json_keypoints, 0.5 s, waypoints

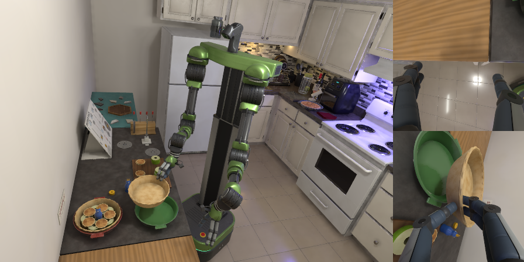R 581 60 1002, 82 22 -53, 51 14 85, 3, tips 0 -10 145, 12 10 147, -12 10 147. L 621 439 941, 49 2 -87, -52 -80 -31, 126, tips 0 75 145, 12 -74 147, -12 -74 147. Camera 1327 875 1916, -68 -56 -47, -68 72 13
{"right": {"points": [482.5, 33.6, 1065.2, 575.1, 58.2, 991.9, 586.9, 61.5, 1011.6], "thumb": [0.0, -10.4, 144.5], "index": [11.5, 9.6, 147.4], "middle": [-11.5, 10.3, 147.0]}, "left": {"points": [562.5, 436.6, 1045.7, 583.1, 380.6, 918.5, 658.6, 497.4, 963.2], "thumb": [0.0, 75.2, 145.4], "index": [11.5, -74.1, 146.5], "middle": [-11.5, -74.1, 146.5]}}

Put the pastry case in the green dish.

{"right": {"points": [477.4, 88.4, 1032.5, 570.2, 116.8, 961.3, 580.2, 119.8, 978.3], "thumb": [0.0, 3.9, 137.9], "index": [11.5, -4.7, 141.4], "middle": [-11.5, -3.7, 140.0]}, "left": {"points": [562.0, 436.4, 1045.9, 582.8, 380.6, 918.7, 658.1, 497.4, 963.6]}}
